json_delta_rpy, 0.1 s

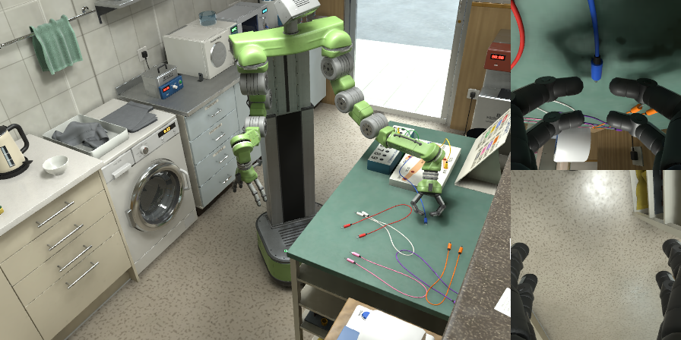R 398 -342 911, -2 3 -100, 87 48 0, 126, tips 18 -74 147, 18 74 147, -18 74 147, -18 -74 147. L 719 307 836, 50 -32 -81, 53 85 0, 22, tips 18 19 130, 18 -19 131, -18 -19 131, -18 19 131. Base. Camera 1905 -635 2111, -80 18 -57, 27 96 -9

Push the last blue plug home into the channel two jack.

{"left": {"position": {"x": 0.8, "y": -1.0, "z": -7.1}, "rotation": {"roll": -1.5, "pitch": -2.1, "yaw": 0.0}, "grip": 0.18}}
